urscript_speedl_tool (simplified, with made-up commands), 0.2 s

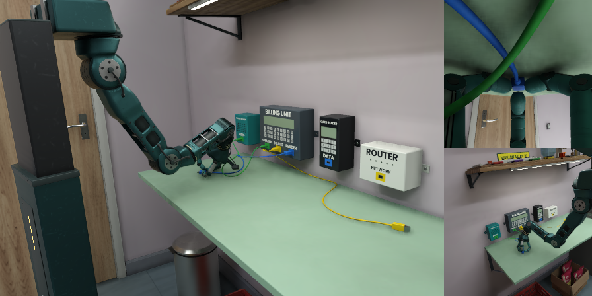R -108 409 1389, -64 73 23, -64 -34 -68, 11, tips 0 -18 135, 16 9 135, -5 3 128. Base. Camera 420, -1 22 98, 100 6 0

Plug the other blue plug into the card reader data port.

speedl(in_tool([-0.004, 0.001, -0.003, 0.00, 0.00, 0.00]), a=5)
rq_move(255)
set_thumb([0.000, 0.011, 0.006])
set_index([-0.006, -0.006, 0.002])
set_middle([0.002, -0.005, 0.004])
set_base([0.000, 0.000, 0.00])
